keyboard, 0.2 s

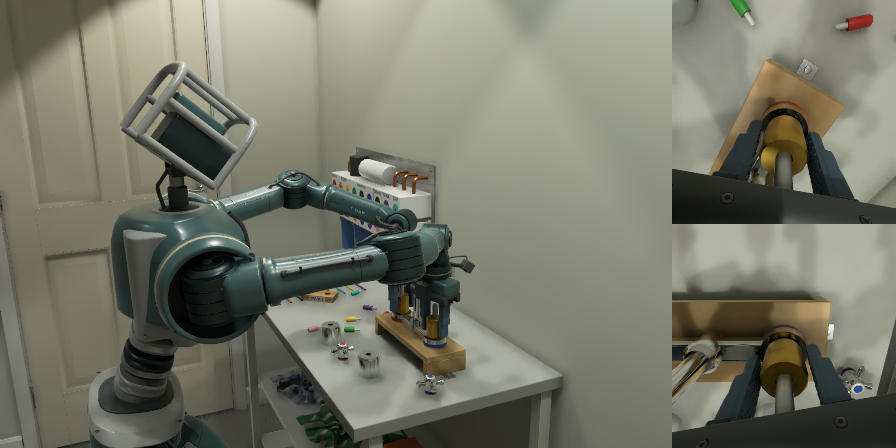R 206 553 1241, 1 100 0, 57 -1 -82, 44. L 148 555 1389, 0 100 0, 79 0 62, 44. Base. Camera 1444, -1 24 97, 100 3 0

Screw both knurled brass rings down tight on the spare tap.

R> a1
